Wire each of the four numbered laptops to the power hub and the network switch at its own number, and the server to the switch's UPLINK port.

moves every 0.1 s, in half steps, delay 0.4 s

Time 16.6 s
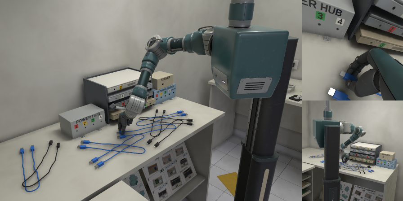C523 R461658523482598494467500595009t515536624i523560625m507560624r490540559l479540553e507556554

R602448534500520500500t502519493m500490496r499502499
R606454542500524500500t502521492i498489496m500489495
R604460548500528500500
R602466553500530500500i498490496m499490495
R599472558500532500500t502520493
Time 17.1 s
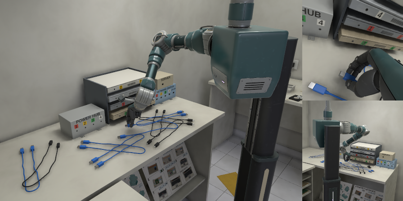C523 R475648526482598495473500596010t515535624i524560625m506560625r490541556l478541551e517551563

R595478563500534500500t502518494i498492497m499491496
R590482570500536500500t502516495m499492497
R587486575500536500500t502515495i498494498m499493497
R581490580500536500500
R576496582502536501500e598460497
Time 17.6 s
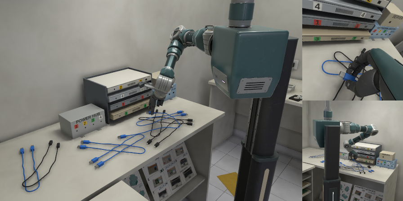C523 R502637540481598499499501600010t515535624i524559625m507560625r490543556l478542551e542546575

R571502589503536499500i499493498e583462492
R564506593501534498500e578468488
R556512597500534500500e568480487
R550518601502532501500
R543524605502530501500t502517494i499491497m500492496
